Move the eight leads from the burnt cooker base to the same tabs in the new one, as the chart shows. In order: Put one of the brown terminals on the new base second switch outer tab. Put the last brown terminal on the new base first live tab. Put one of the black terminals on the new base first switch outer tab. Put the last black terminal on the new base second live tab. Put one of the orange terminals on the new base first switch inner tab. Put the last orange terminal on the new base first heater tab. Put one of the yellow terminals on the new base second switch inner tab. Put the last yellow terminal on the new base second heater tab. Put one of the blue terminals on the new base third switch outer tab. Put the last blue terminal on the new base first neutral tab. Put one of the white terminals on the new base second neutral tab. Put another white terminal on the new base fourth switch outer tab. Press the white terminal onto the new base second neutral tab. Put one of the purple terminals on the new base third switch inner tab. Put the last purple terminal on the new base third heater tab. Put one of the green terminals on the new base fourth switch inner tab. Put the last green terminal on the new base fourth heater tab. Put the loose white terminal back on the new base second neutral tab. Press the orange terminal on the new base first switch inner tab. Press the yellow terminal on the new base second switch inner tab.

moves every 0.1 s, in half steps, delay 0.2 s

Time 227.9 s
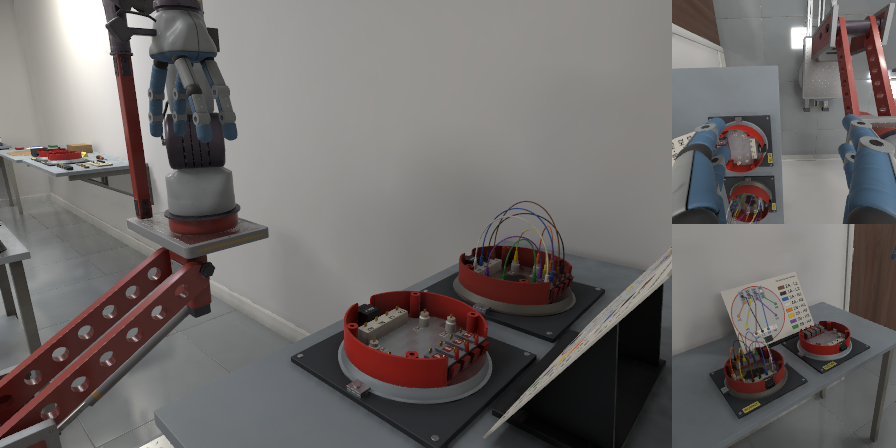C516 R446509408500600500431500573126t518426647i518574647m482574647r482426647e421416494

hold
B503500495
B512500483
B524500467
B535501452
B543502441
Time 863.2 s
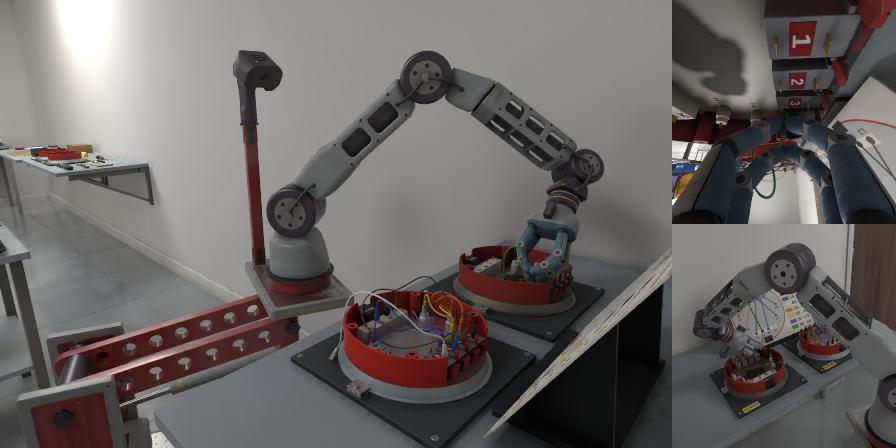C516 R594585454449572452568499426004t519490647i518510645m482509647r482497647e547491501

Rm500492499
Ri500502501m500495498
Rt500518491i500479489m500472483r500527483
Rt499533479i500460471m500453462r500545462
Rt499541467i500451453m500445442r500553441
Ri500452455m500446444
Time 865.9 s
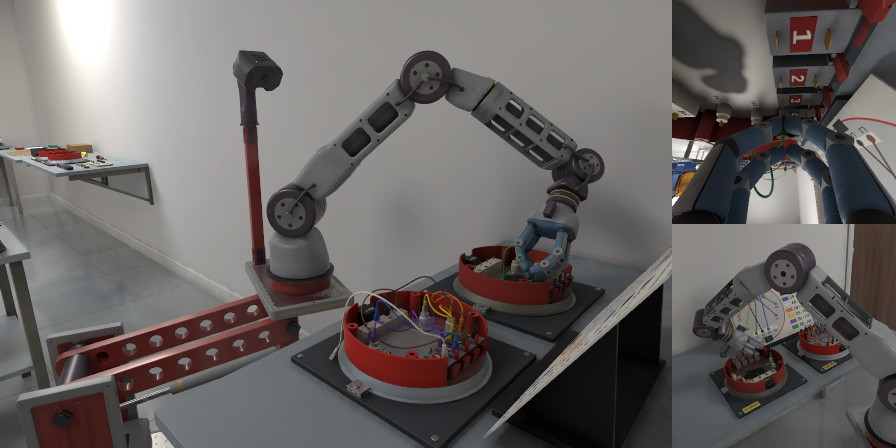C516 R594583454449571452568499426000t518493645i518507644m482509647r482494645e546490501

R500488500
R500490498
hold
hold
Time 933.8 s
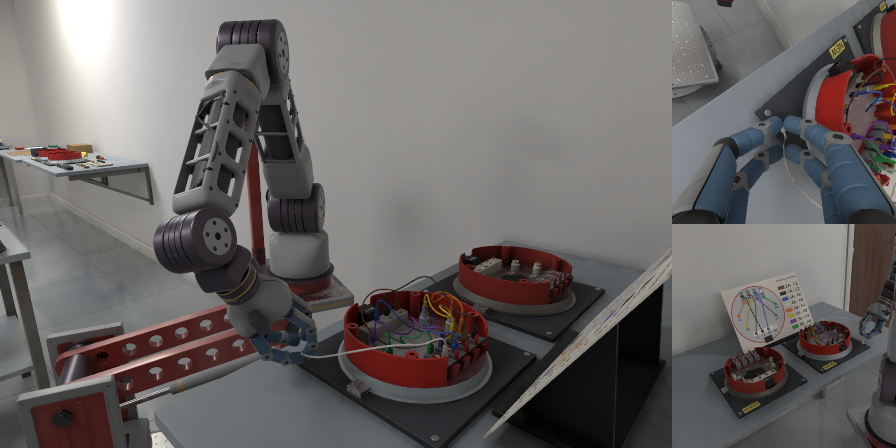C516 R481593404546581536586449504000t518492646i518508647m482507646r482492646e463481453

R495498497
R491498493
R489502494
R489504494
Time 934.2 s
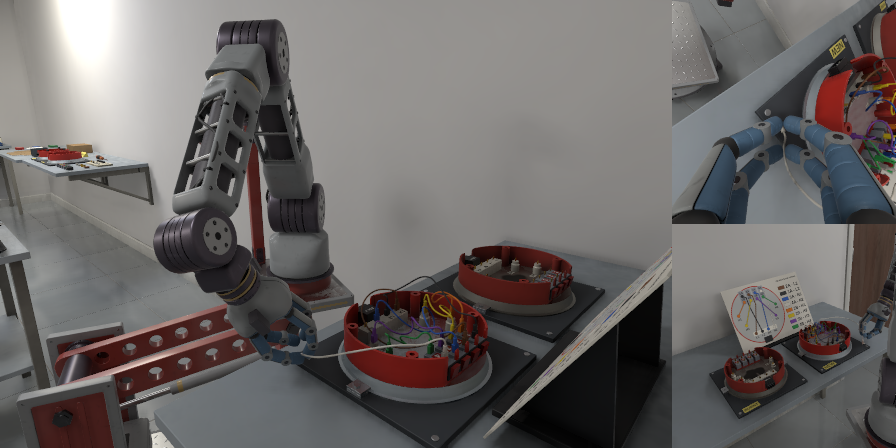C516 R480593404546581536586449504000t518492646i518508647m482507646r482492646e462481453

R493504497
R498504498
hold
hold
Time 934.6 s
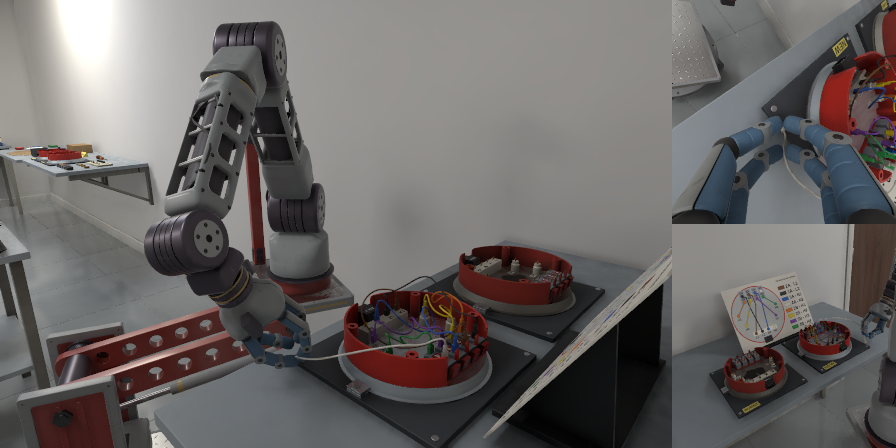C516 R479594403546581536586449504000t518492646i518508647m482507646r482492646e461482452

hold
Rt500494501i500509500m500507501r500493501
hold
Rt500495500
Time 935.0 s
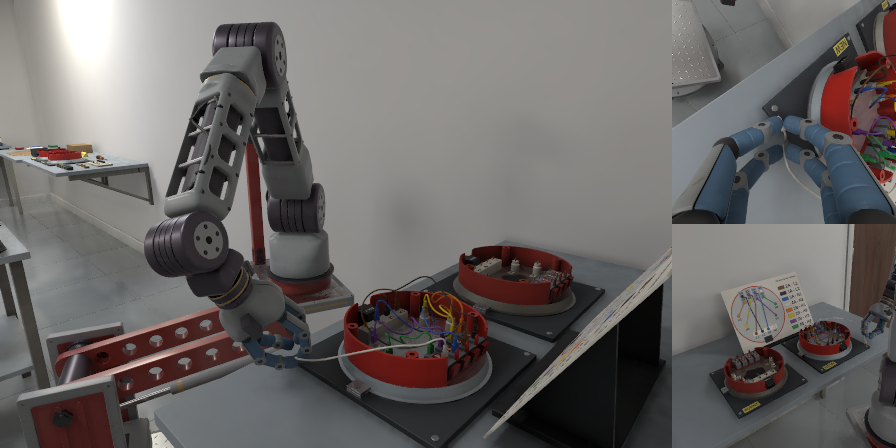C516 R479594403546581536586449504000t518492646i518508647m482508646r482492646e461482452

Rm500503500r500497500
Ri500501500
hold
hold
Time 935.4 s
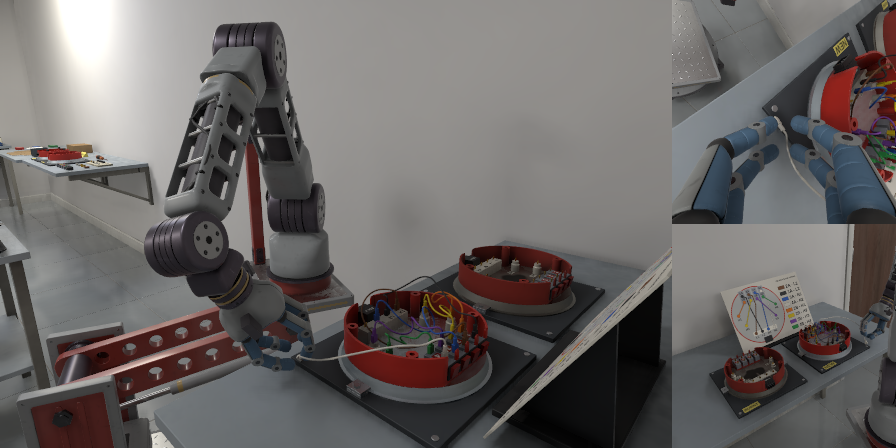C516 R479594403546581536586449504015t518486647i518516647m482514647r482486647e461482452

hold
hold
R502502500496490499500
R506504499490478500500
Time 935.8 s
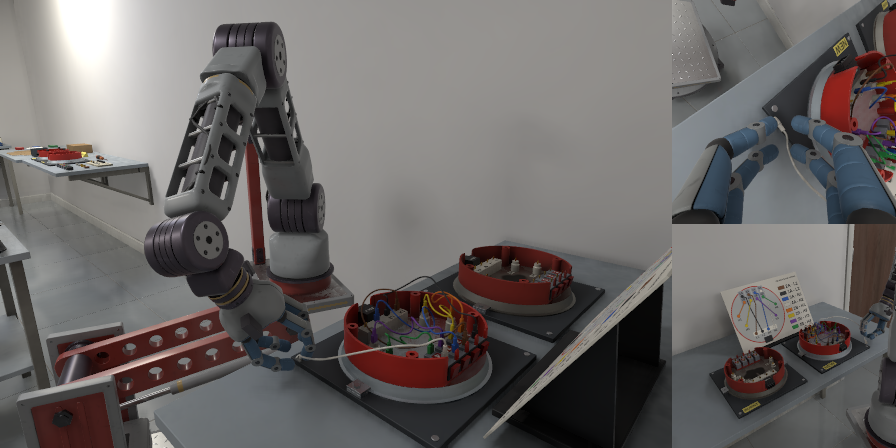C516 R479594403546581536586449504015t518486646i518516647m482515647r482485647e461482452

R510506498486470500500
R510504498486468500500
R510506498486468500500
R510506498484468501500
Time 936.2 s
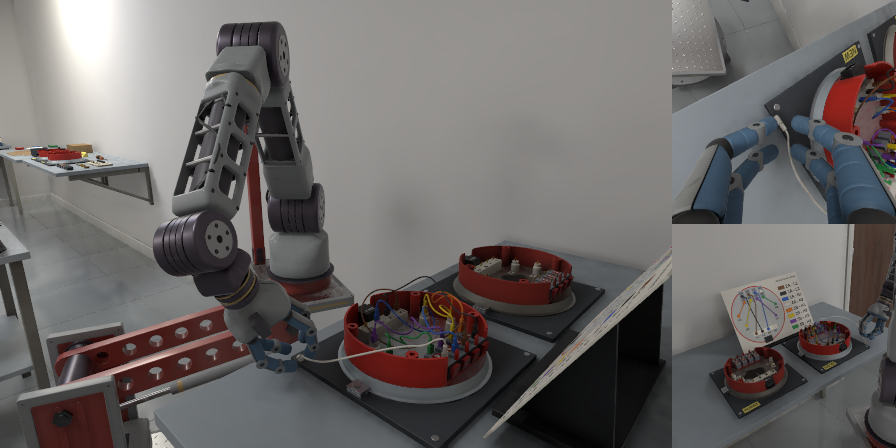C516 R480595402540584537584450523015t518486646i518516647m482515647r482485647e464482452

R510506498484468501500
R510504500484468501500
R508504501486470500500
R506504501488474502500
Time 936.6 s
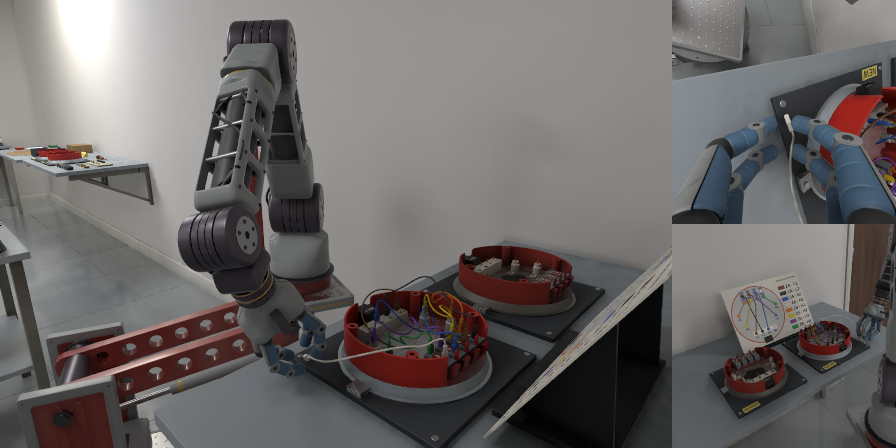C516 R482597402531588536575454548015t518486646i518516647m482515647r482485647e468481453

R504504499494486501500
hold
R500500500500500500500
hold
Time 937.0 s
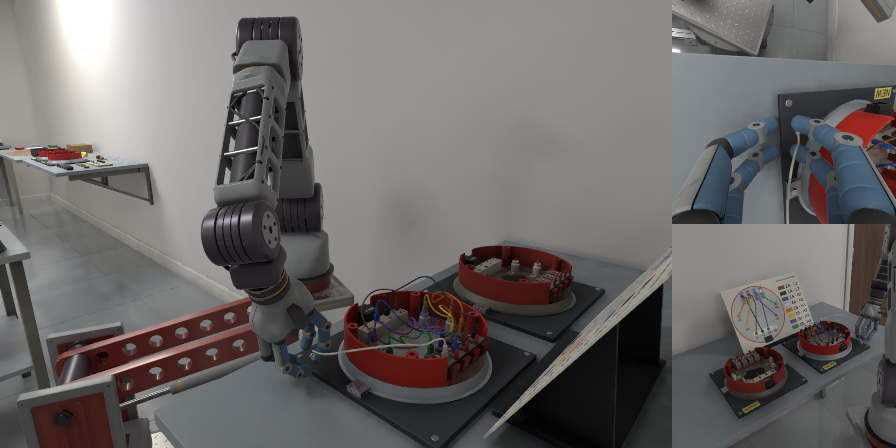C516 R483597402525591534567458562015t518486646i518516647m482515647r482485647e470480454

hold
hold
Rt500501500i500512500m500493500r500502500
Ri500518501
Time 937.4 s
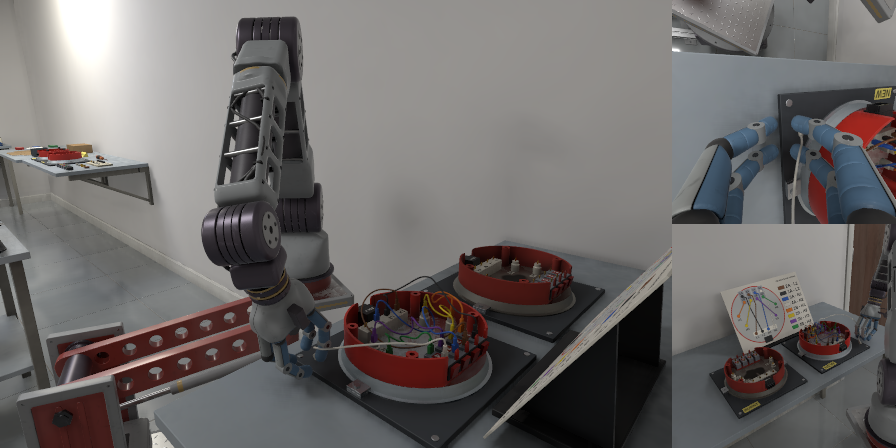C516 R483597402525591534567459562015t518486646i518516647m482515647r482485647e470480454

Ri500518501m500494500
Ri500518500
hold
Ri500508499
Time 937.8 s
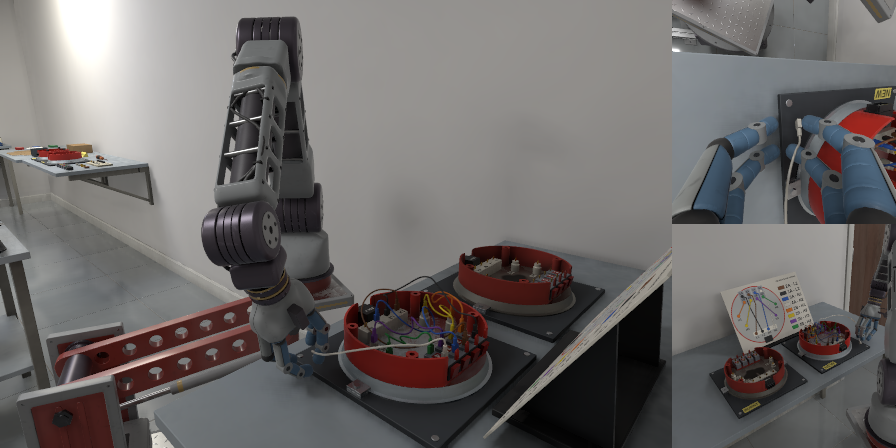C516 R483597402525591534567459562030t518487646i518533648m482508647r482487647e470480454

hold
hold
hold
R500502500494508501500
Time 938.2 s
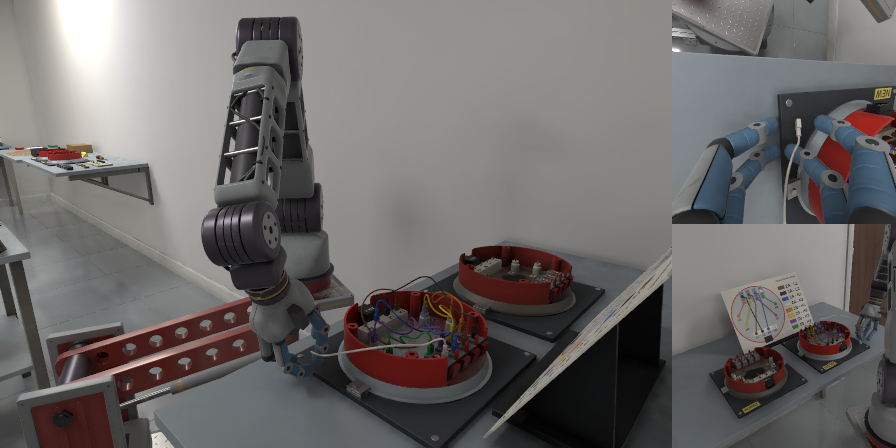C516 R483597402525591534567459561040t518487646i518542647m482508647r482487647e470480454

R498502502489518504500
R499502504487524504500
R501504504485526505500
R501504504483528507500
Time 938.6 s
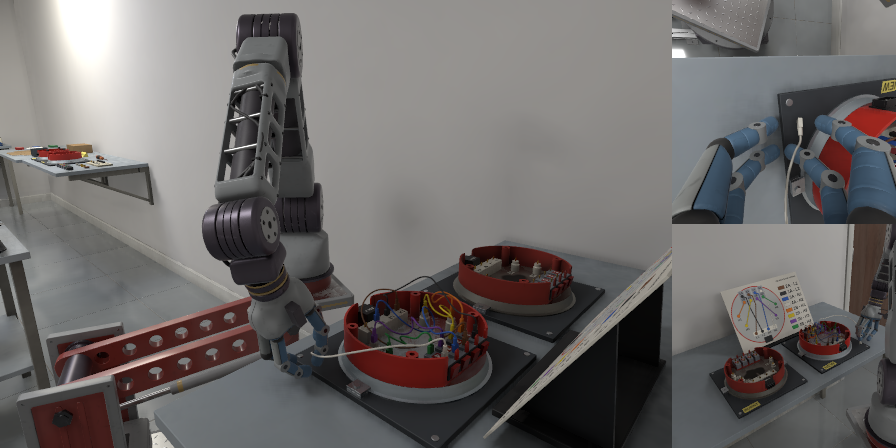C516 R483598402527593525574464556040t518487646i518543647m482508647r482487647e469477458

R501502504483528507500
R499502504485528507500
R499504504485528505500
R501504504485524505500
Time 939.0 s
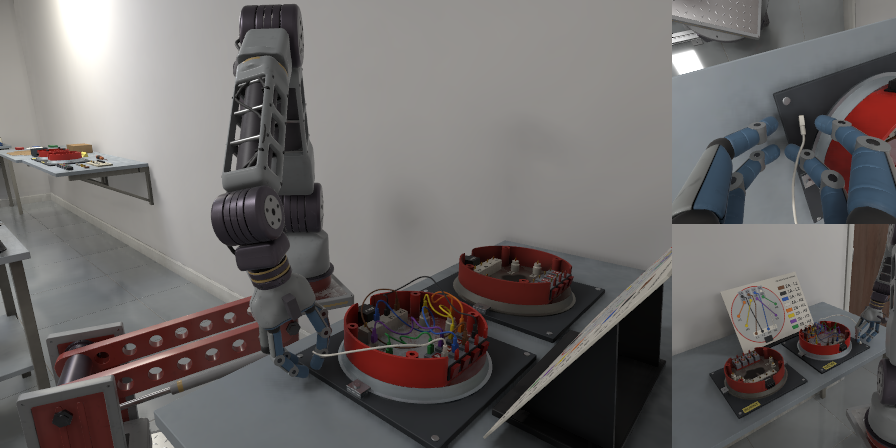C516 R483599403525596507587474543040t518487646i518543647m482508647r482487647e470472466

R501502504487520504500
R500500502492512503500
R500500502
hold
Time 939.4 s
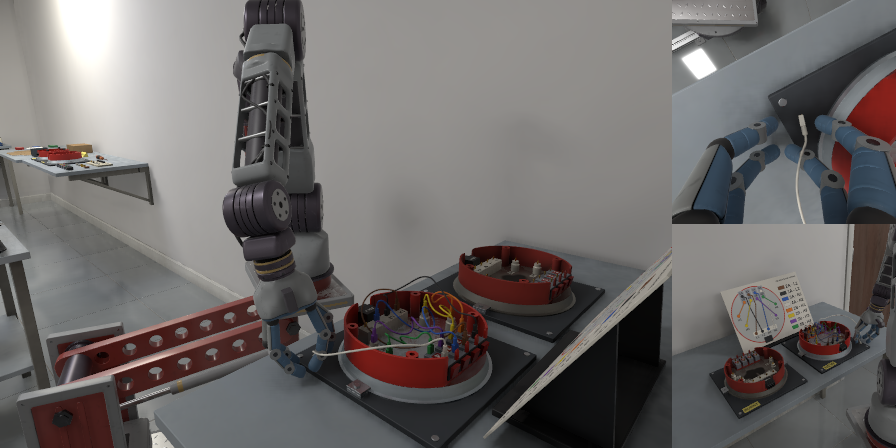C516 R483599403523597495593480532040t518487646i518543647m482508647r482487647e471469471

hold
hold
R502500498
R504500497
hold
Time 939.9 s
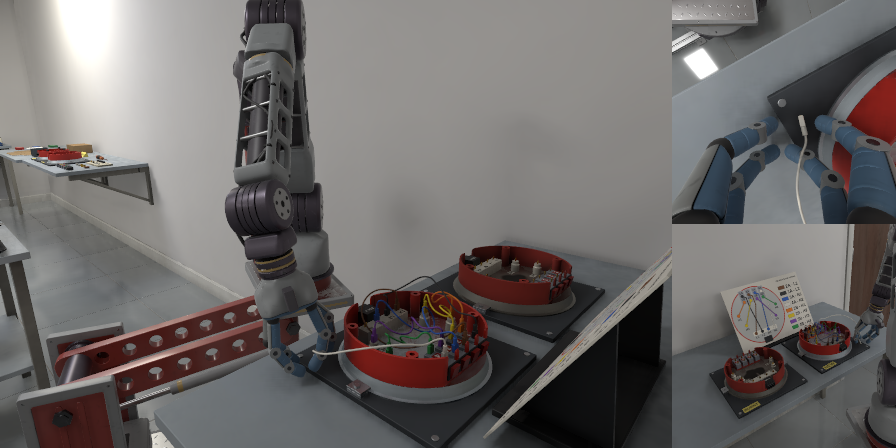C516 R483599403523597495593480531040t518487646i518543647m482508647r482487647e471469471

hold
hold
Ri500482500
Ri500483501
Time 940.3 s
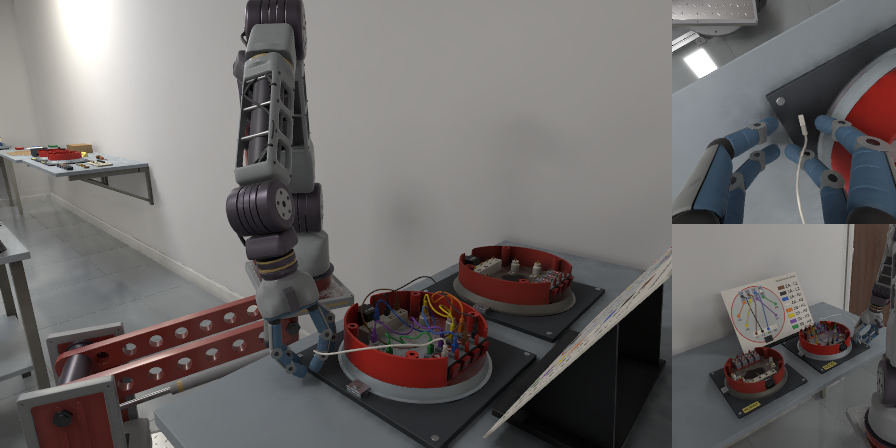C516 R483599403523597495593480532040t518487646i518543647m482508647r482487647e471469471

Ri500484501
Ri500484500
Ri500485499
hold
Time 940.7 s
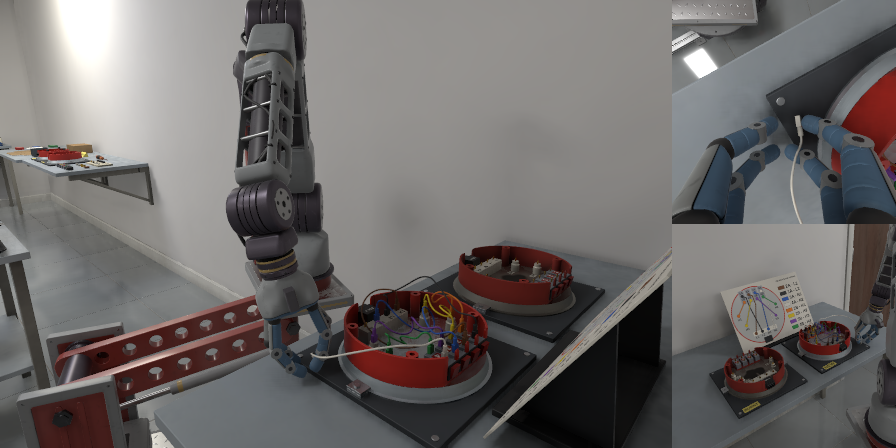C516 R483599403523597495593480532022t518487646i518525648m482508647r482487647e471469471

Ri500485497
Ri500485497
R500500500i500486497
Ri500492498
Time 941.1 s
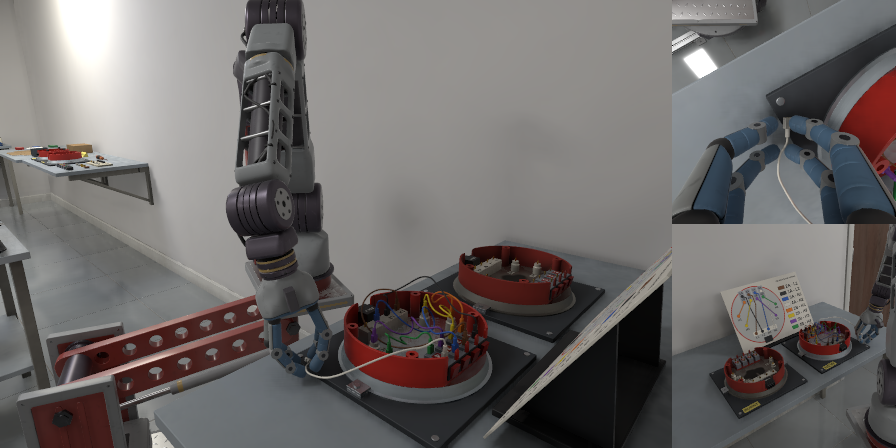C516 R483599403523597495593480531006t518487646i518509646m482508647r482487647e471469471

Rt500501500i500501500
Rt500502500i500510501
Rt501501500i500514502
Rt501500500i500515501
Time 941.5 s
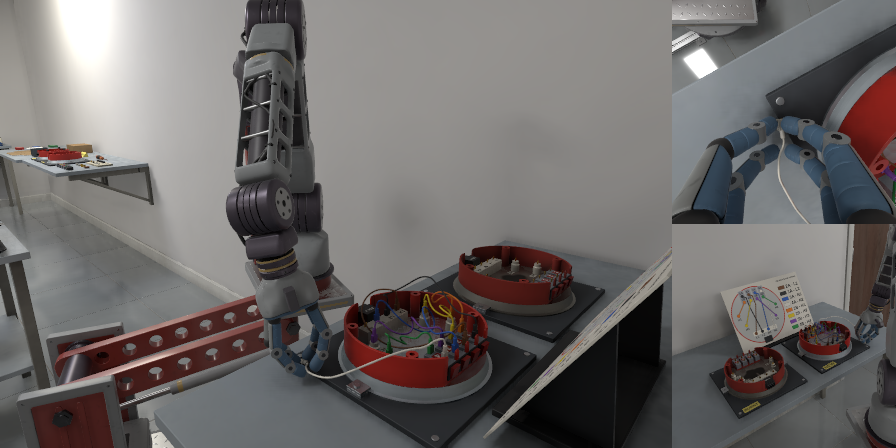C516 R483599403523597495593480531004t518487647i518507645m482508647r482487647e471469471

Rt500498500i500508501
Ri500501500
Ri500497500
hold
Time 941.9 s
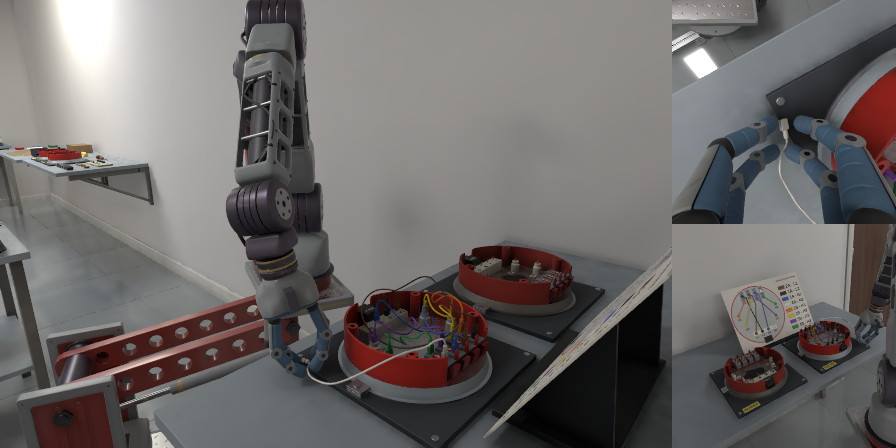C516 R483599403523597495593480532018t519486647i518519647m482508647r482487647e471469471

hold
hold
hold
hold
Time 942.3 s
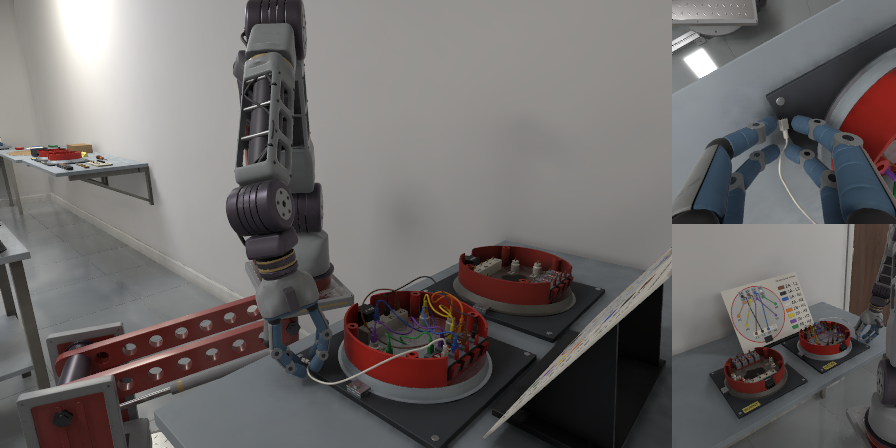C516 R483599403523597495593480532015t518485647i518516647m482508647r482487647e471469471

R502500498507494495500
R501502496515486491500
R501504494518482489500
R503504493520480486500
R505504493520478486500
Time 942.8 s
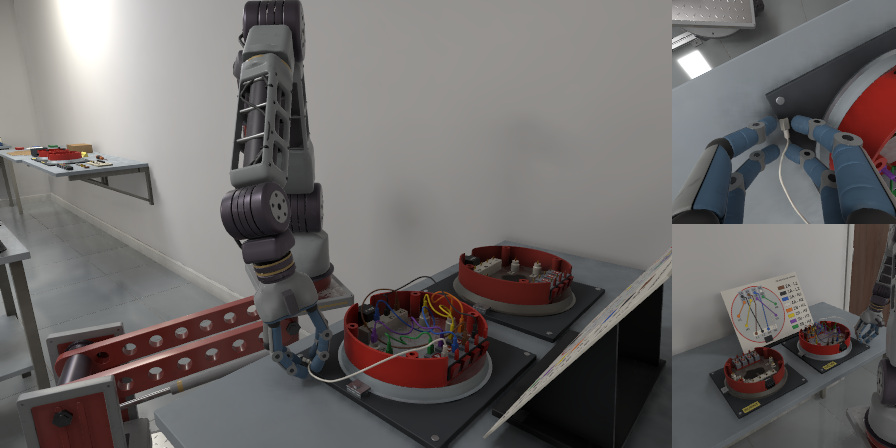C516 R484599402527596503590474536015t518485647i518516647m482508647r482487647e469472466

R505504493520478486500
R503504493520478484500
R503506493520478484500
R503504495518480487500
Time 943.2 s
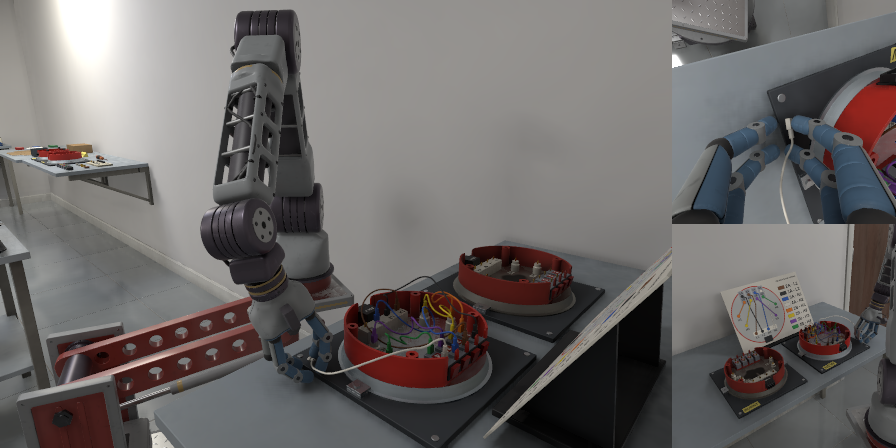C516 R485600402534591523579459545015t518485647i518516647m482508647r482487647e468479455

R504504497517484491500
R502502498509492494500
hold
hold
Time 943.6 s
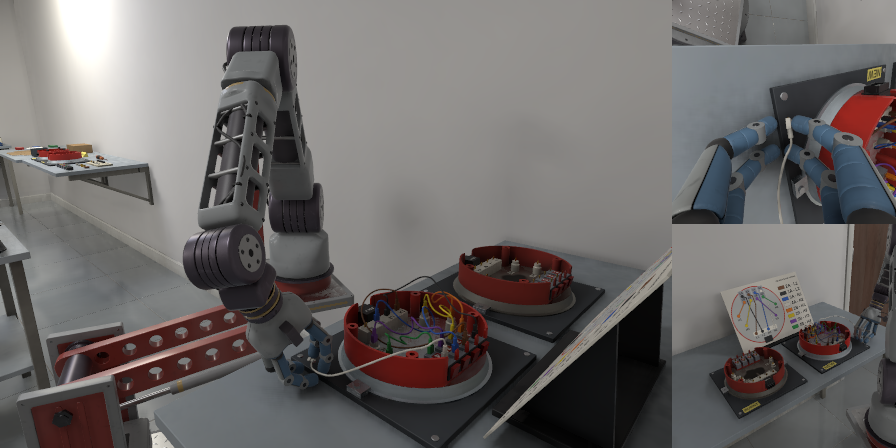C516 R485601401537584539569447549015t518485647i518516647m482508647r482487647e467485447

R502500500500500500500
hold
R500500500
hold
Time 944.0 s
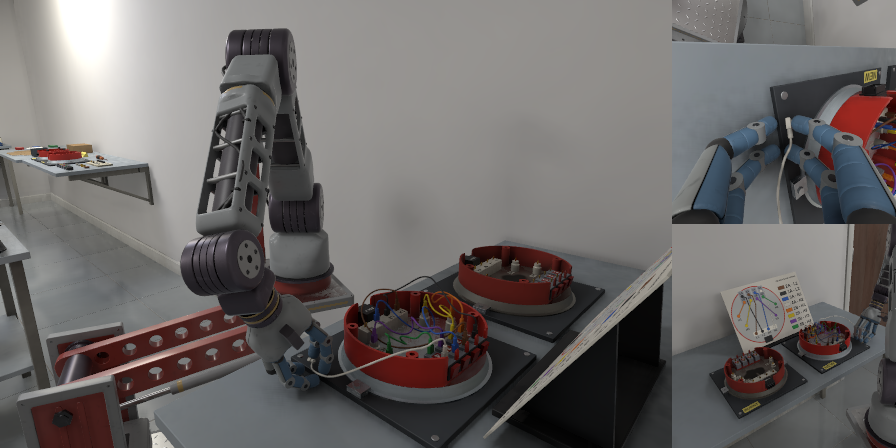C516 R486601401538584539569446549015t518485647i518516647m482508647r482487647e467485447

R502500500
R506500497
R506500497
R504500497
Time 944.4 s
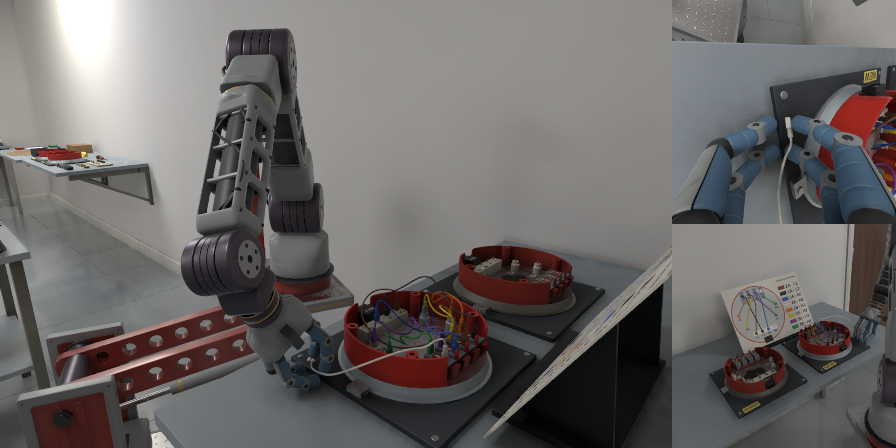C516 R486601401538584539569446549015t518485647i518516647m482508647r482487647e467485447

hold
R502500500
hold
hold
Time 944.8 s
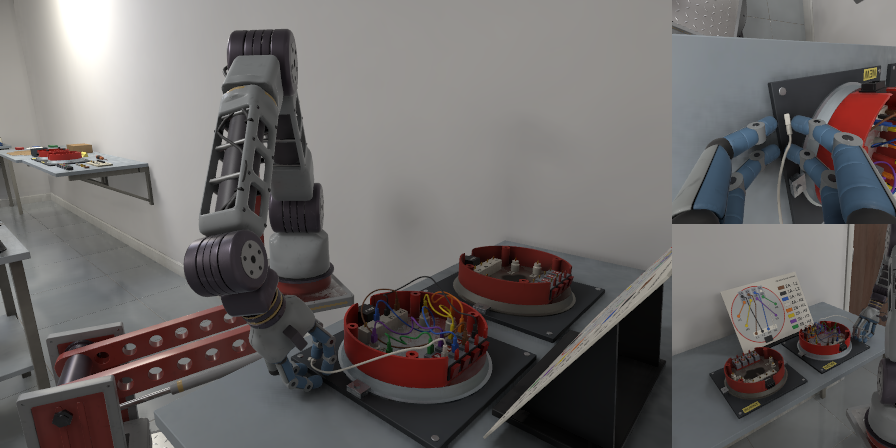C516 R487601400538584539569446549015t518485647i518516647m482508647r482487647e467486447

hold
Rm500489493r500515492
Rm500486492r500520490
Rm500487492r500519490
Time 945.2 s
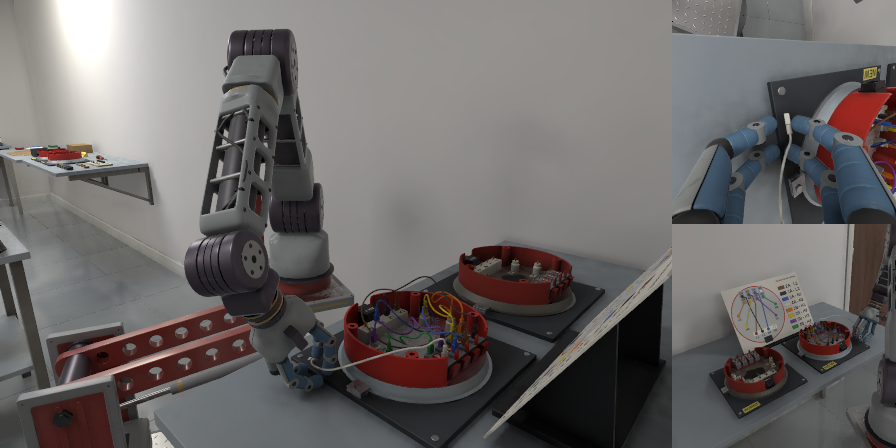C516 R487601401538584539569446549015t518485647i518516647m482508647r482487647e467486447

Rm500487491r500517490
Rr500516490
Rm500486491r500516490
Rm500485490r500516490
Rr500516490
Rm500485490r500516490
Rm500484489r500516489
hold
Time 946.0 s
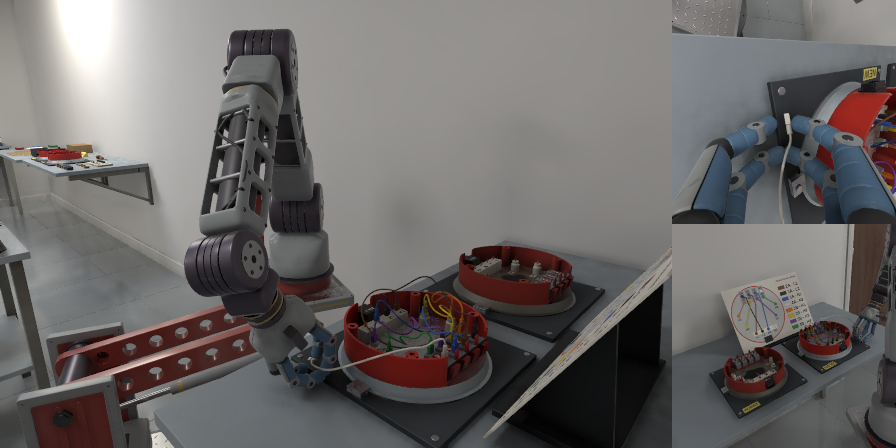C516 R487601401538584539569446549015t518485647i518516647m482505641r482495641e467486447

Rm500483489r500516489
Rm500483489r500516489
R498498500493506495500m500483488r500517488
R498498502486510490500
R498496502488508492500m500483488
Rm500482488r500518488
R498500500m500482488
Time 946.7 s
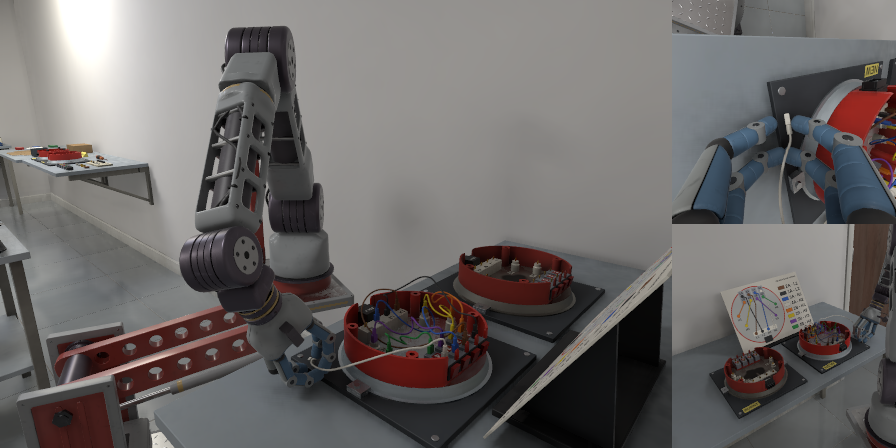C516 R487600401543584532568446549015t518485647i518516647m482505640r482495640e466483450

Rm500482488
Rm500489497r500496505
Rm500488495r500480507
Rm500488495
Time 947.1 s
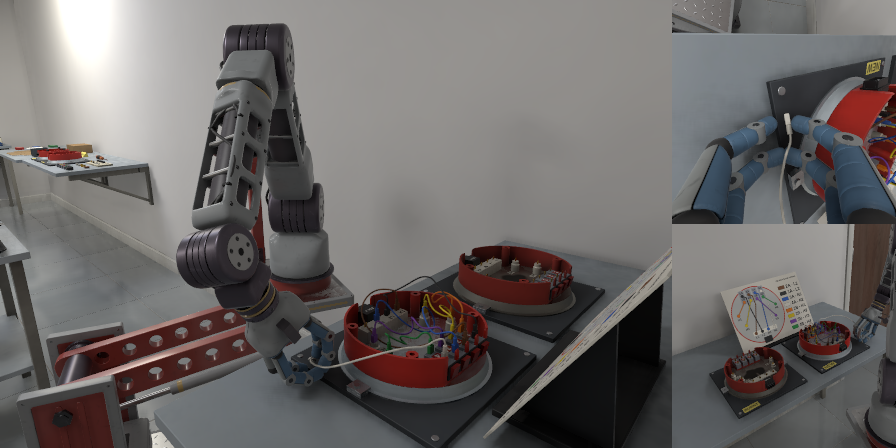C516 R486600401544584531568446549015t518485647i518516647m482505639r482495639e465483450

hold
hold
hold
Rr500498501
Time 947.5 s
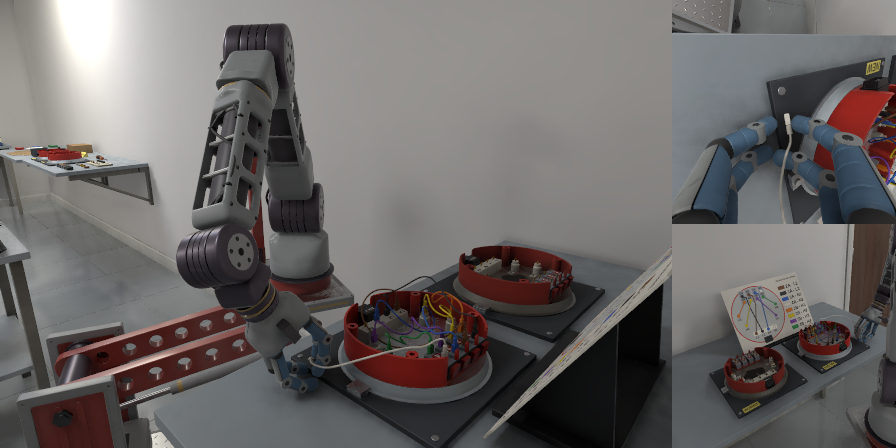C516 R487600401544584531568446549015t518485647i518516647m482494635r482477646e465483450

Rr500497501
Rr500496502
Rr500495502
Rr500494502
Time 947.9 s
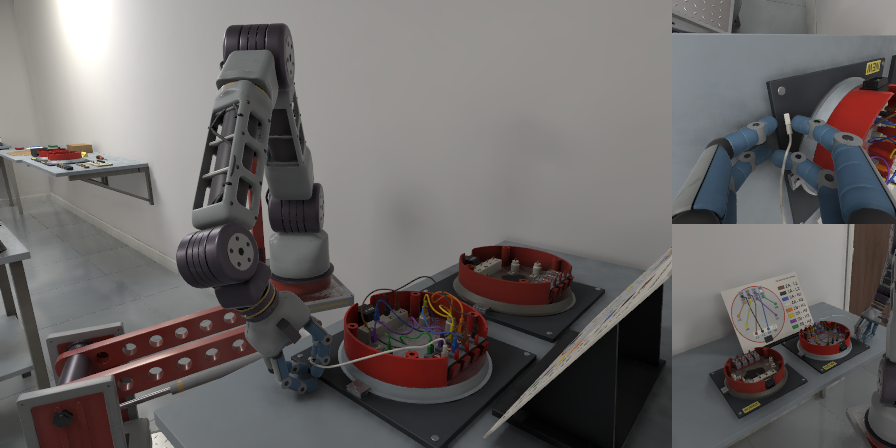C516 R487600401544584531568446549015t518485647i518516647m482494635r482476646e465483450

hold
Rr500493501
Rm500496495r500495500
hold
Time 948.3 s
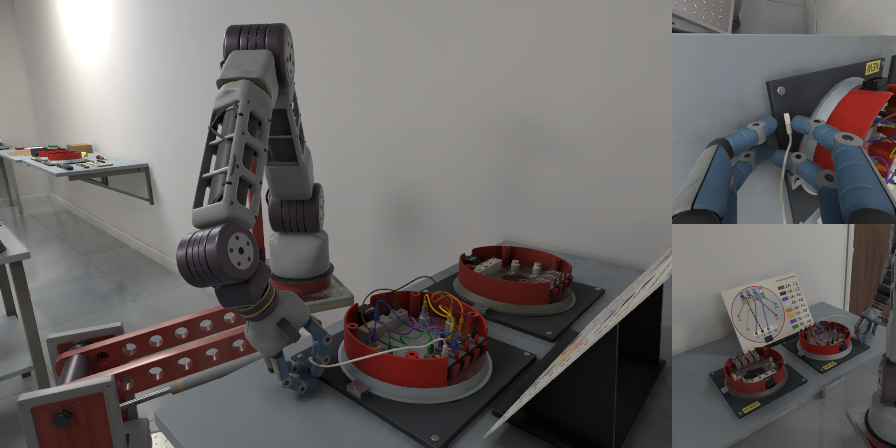C516 R487600401544584531568446549015t518485647i518516647m482494635r482476647e465483450

Rr500494500
Rm500498498
hold
hold
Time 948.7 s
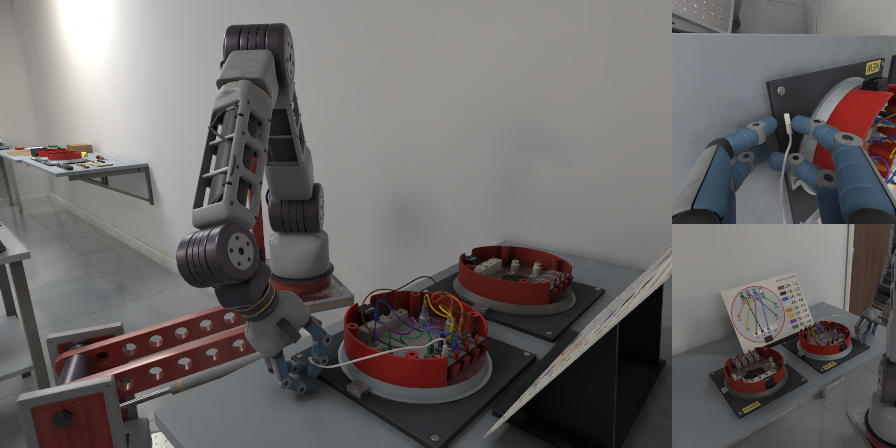C516 R487600401544584531568446549015t518485647i518516647m482489630r482475646e465483450

Rr500496502
Rr500496503
hold
Rr500497503
hold
Rr500496501
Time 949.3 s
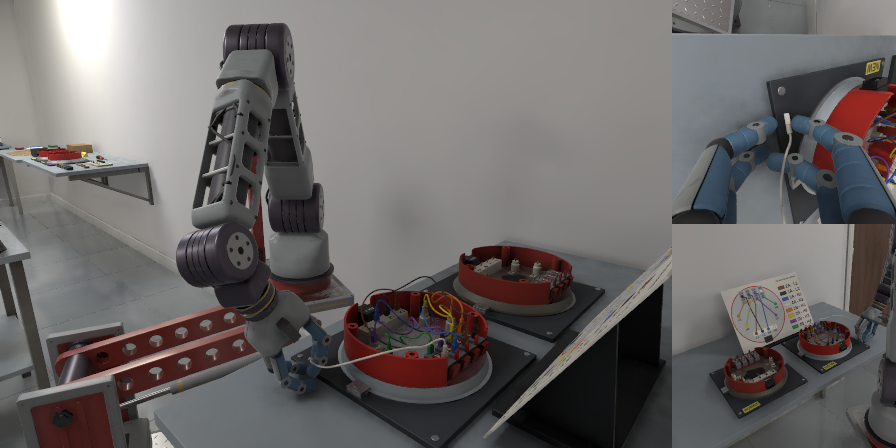C516 R486600400544584531568446549015t518485647i518516647m482489630r482476647e465483450

Rr500495500
Rm500496493r500496499
Rr500496498
Rr500496498
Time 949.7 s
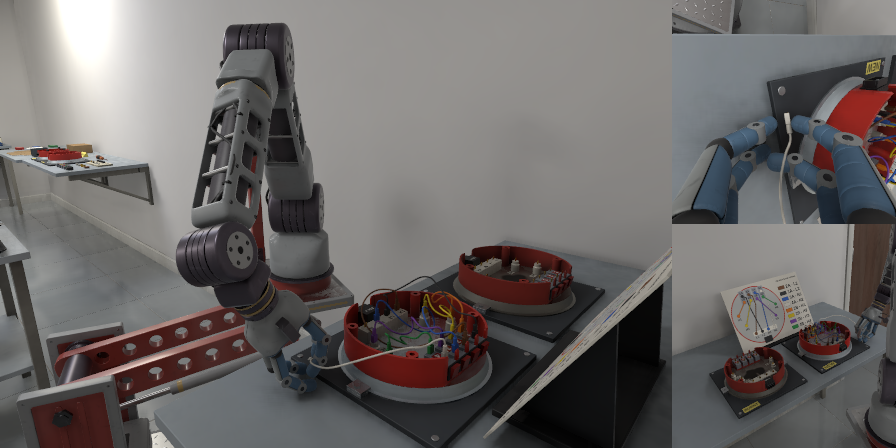C516 R486600400544584531569446549015t518485647i518516647m482489629r482476647e465483450

hold
hold
Rr500498502
Rr500499504
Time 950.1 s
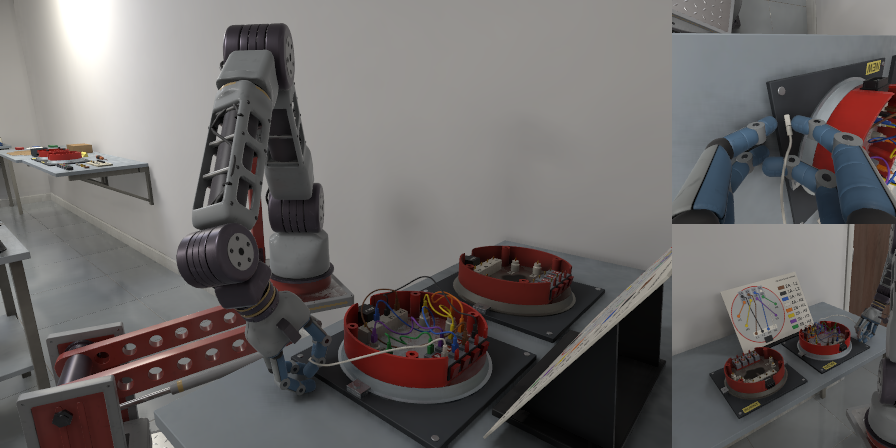C516 R487600401544584531568446549015t518485647i518516647m482485623r482474645e465483450

Rr500502504
Rr500503504
hold
Rr500499501
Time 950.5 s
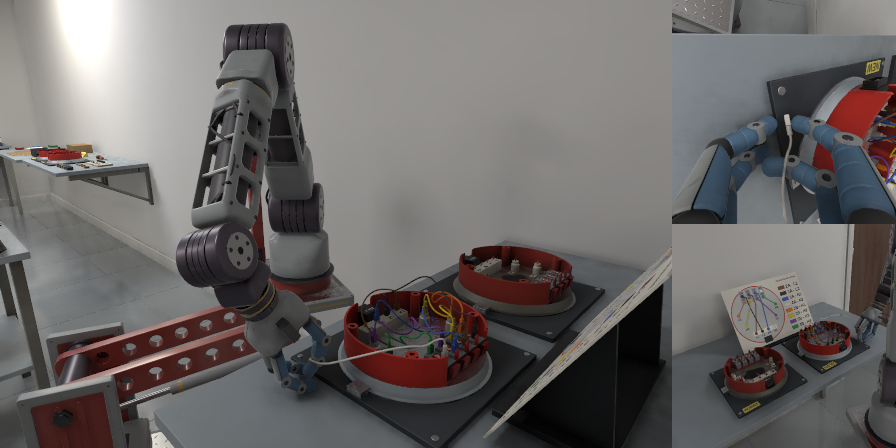C516 R486600400544584531568446549015t518485647i518516647m482485623r482477648e465483450

Rr500495498
Rr500489497
Rr500489497
R500498500r500490496
